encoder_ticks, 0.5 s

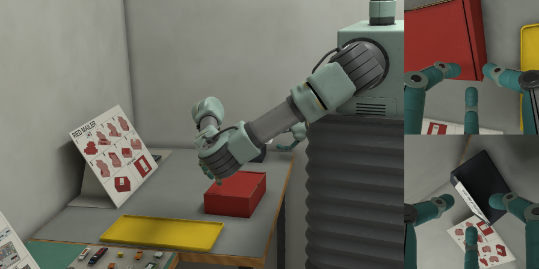R joints -3 58 -17 75 1 3 -62, 518 -575 873, 91 -3 -41, -18 87 -45, 50, tips 0 -33 147, 29 16 146, -29 16 147. L joints 53 22 -64 95 94 -102 32, 493 21 921, 4 -30 -95, -47 84 -29, 32, tips 0 24 146, 20 -12 147, -21 -12 146. Torso joints 480. Base. Camera -215 1444 1520, 45 -85 -28, -89 -46 -5
2009,2711,1855,2906,2062,2080,1342,50,0,-33,147,29,16,146,-29,16,147,2654,2295,1323,3133,3121,883,2417,32,0,24,146,20,-12,147,-21,-12,146,480,0,0,2048

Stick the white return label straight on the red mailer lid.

2110,2694,1770,2823,2044,2117,1341,32,0,-22,147,22,13,146,-20,11,147,2653,2295,1323,3133,3121,883,2417,32,0,24,146,21,-12,147,-21,-12,147,480,0,0,2048
